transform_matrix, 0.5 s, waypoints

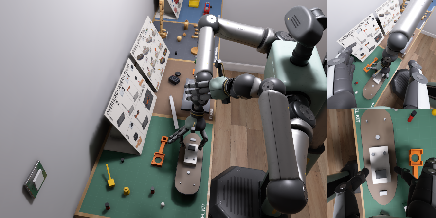R 417 172 123, 4 41 -91, 100 -3 3, 59, tips 0 -39 145, 23 100 132, 0 37 147, -23 100 132. L 390 159 460, 48 -60 -64, -83 -55 -11, 126, tips 0 76 145, 23 -74 147, 0 -74 147, -23 -74 147. Base. Camera 413 994 1188, 11 -69 -72, -98 -17 1
right matrix: 0.013 0.999 0.037 0.417 0.911 -0.027 0.412 0.172 0.413 0.028 -0.910 0.123; gripper: 0.059; thumb: 0.000 -0.039 0.145; index: 0.023 0.100 0.132; middle: 0.000 0.037 0.147; ring: -0.023 0.100 0.132
left matrix: 0.288 -0.826 0.484 0.390 -0.581 -0.552 -0.598 0.159 0.761 -0.109 -0.639 0.460; gripper: 0.126; thumb: 0.000 0.076 0.145; index: 0.023 -0.074 0.147; middle: 0.000 -0.074 0.147; ring: -0.023 -0.074 0.147
base: 0.000 0.000 0.000

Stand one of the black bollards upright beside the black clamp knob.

right matrix: 0.383 0.893 0.235 0.442 0.797 -0.449 0.404 0.059 0.466 0.033 -0.884 0.139; gripper: 0.040; thumb: 0.000 -0.029 0.145; index: 0.023 0.103 0.129; middle: 0.000 0.027 0.147; ring: -0.023 0.103 0.129
left matrix: 0.288 -0.826 0.484 0.390 -0.582 -0.552 -0.597 0.158 0.760 -0.110 -0.640 0.460
